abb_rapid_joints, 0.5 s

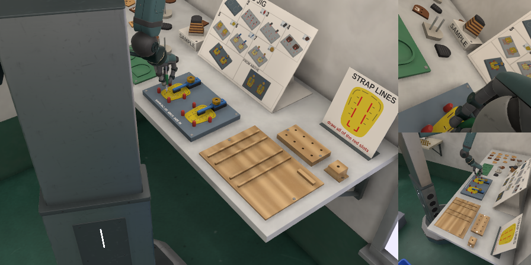R joints 43 82 117 -56 0, 344 -243 893, 0 0 -100, 73 -68 0, 1, tips 15 38 124, 24 51 125, 6 57 125. Torso joints 954. Base. Camera -922 -91 1823, 72 -15 -67, -19 -98 2
MoveAbsJ [42.9,81.9,117.4,-56.5,0.1], vmax, fine, tool0;
g_MoveTo 1.1;
Set_thumb [14.8,38.1,123.9];
Set_index [23.7,51.5,125.2];
Set_middle [5.6,56.9,124.6];
Set_torso [953.6];
Set_base [0.0,0.0,0.0];

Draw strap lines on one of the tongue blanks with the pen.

MoveAbsJ [42.0,82.4,118.5,-57.6,0.2], vmax, fine, tool0;
g_MoveTo 0.0;
Set_thumb [14.5,46.4,121.4];
Set_index [22.6,47.8,123.8];
Set_middle [5.5,49.5,121.2];
